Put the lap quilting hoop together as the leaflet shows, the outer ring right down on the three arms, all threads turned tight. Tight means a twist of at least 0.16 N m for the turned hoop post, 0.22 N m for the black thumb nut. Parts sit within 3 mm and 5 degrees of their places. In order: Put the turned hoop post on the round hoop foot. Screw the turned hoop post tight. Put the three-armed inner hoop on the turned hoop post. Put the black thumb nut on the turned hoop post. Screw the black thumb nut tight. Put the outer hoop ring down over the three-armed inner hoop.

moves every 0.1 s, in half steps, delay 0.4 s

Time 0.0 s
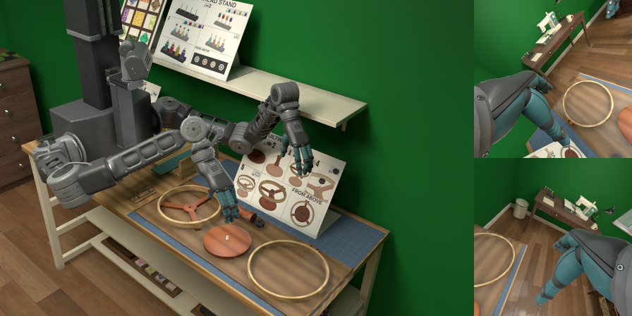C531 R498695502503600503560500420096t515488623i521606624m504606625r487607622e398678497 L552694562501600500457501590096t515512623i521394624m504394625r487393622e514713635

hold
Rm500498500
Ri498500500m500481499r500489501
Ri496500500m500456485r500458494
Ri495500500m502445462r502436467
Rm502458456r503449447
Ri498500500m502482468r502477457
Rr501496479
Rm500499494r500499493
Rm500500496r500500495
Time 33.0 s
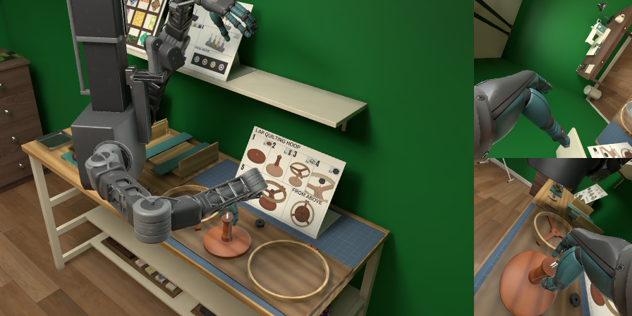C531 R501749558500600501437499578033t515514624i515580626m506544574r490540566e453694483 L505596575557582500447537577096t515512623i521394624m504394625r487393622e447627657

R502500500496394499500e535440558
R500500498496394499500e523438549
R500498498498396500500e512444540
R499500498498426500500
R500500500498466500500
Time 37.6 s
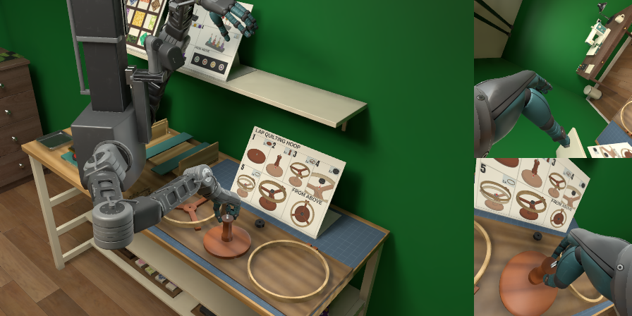C531 R501750558500600500597500525022t515521624i516571625m506545563r490542556e432689472 L505596575557582500447537577096t515512623i521394624m504394625r487393622e447627657

R499502504500614502500e589462589
R500502502500614502500t504521496r500501499e569434594
R500502502498612501500e550420595
R499500504498596501500e532438576
R499500504500570502500e516460550
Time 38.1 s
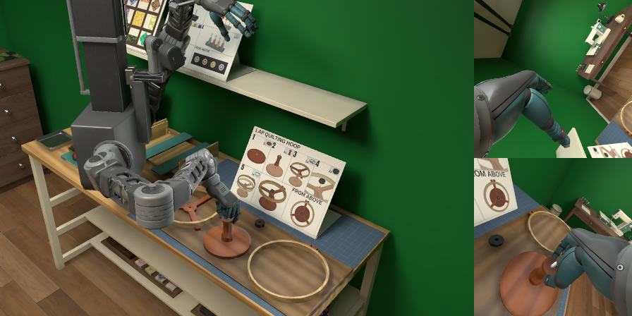C531 R501750558501600501576500435023t514520624i516571625m506545563r490542556e457684488 L505596575557582500447537577096t515512623i521394624m504394625r487393622e447627657

R500502502501550502500e510472535
R499504504501542502500e499442551
R499502504500542502500e485394591
R500502502500536500500e480398596
R502500500502522499500
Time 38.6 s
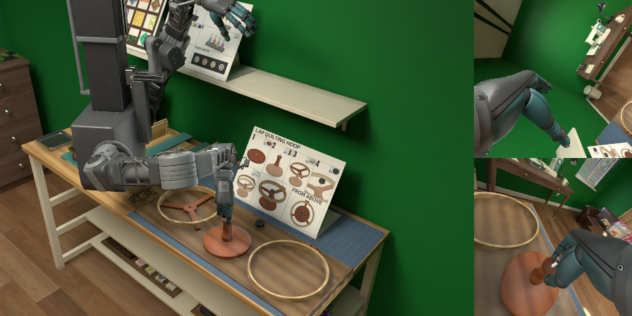C531 R501750558500600500498500400022t514521624i516572626m506545563r490543555e468669507 L505596575557582500447537577096t515512623i521394624m504394625r487393622e447627657

R502500500502508500500
hold
hold
R501500502500498500500t503512498i501487497
R501500502500496500500t500502500i500498500e499494506
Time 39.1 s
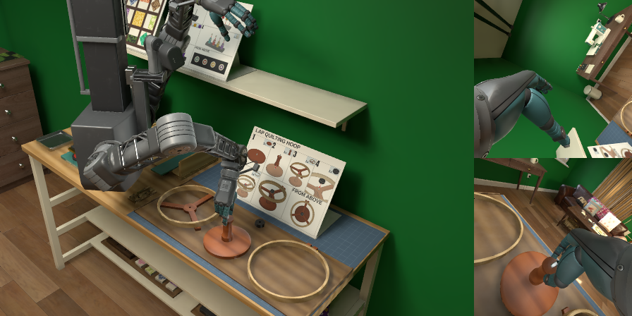C531 R501750558500600500468500405022t515521624i516572626m506545563r490543555e465651523 L505596575557582500447537577096t515512623i521394624m504394625r487393622e447627657

R501500502500494500500t500498500i500502500e497494505
R501500502500490500500t500496500i501503500e498496501
R500500500500478500500t500492500i501506500m500500502r500499502e494494499
R500500500500460500500t500494500i500506500m500499506r500499505
R500502500500432502500r500499505
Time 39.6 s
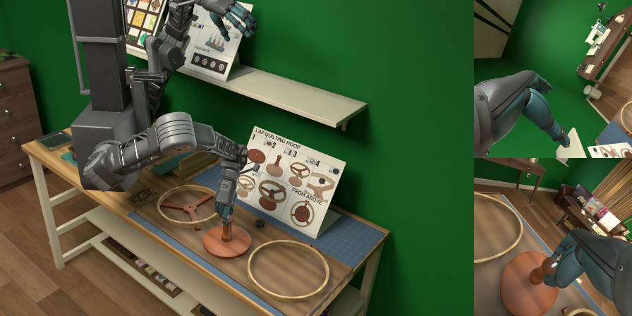C531 R501750558500600500468500405023t515521624i515573626m506545563r490543555e465651524 L505596575557582500447537577096t515512623i521394624m504394625r487393622e447627657

R500500500500406502500i499501500m500500506r500499505e483518436
R498500500500394502500m500500506r500499505e483558388
R499500498500392500500r500499504e473578371
R500500498500392500500r500499503e455574377
R500500500502392500500t500501500m500500501r500499502e435576380
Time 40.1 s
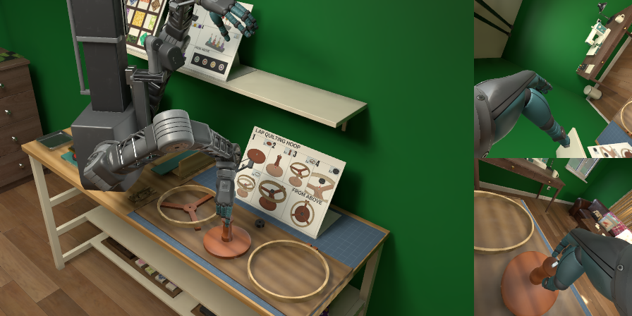C531 R501750558500600500499500400033t515514624i515580626m506544568r490542560e463649522 L505596575557582500447537577096t515512623i521394624m504394625r487393622e447627657

R500502500502390500500e417588382
R500500498500392500500
R500500498500398500500
R500500500502404500500
R500502500502412500500
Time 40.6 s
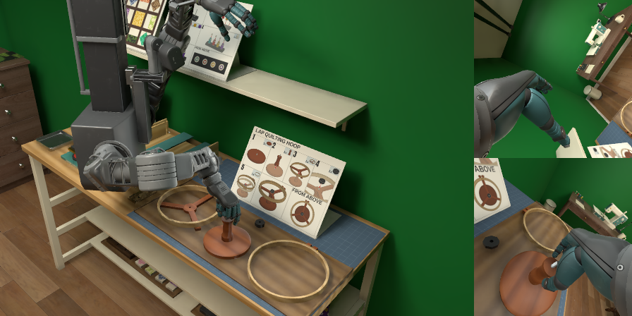C531 R501750558499600500583501444034t515513624i515580626m506544574r490541565e454666493 L505596575557582500447537577096t515512623i521394624m504394625r487393622e447627657

R500500498502420500500
R500500498502424500500e467516485
R502500499502426500500e484516492
R502500500502426500500e499524496
R500500500500426500500e511532499
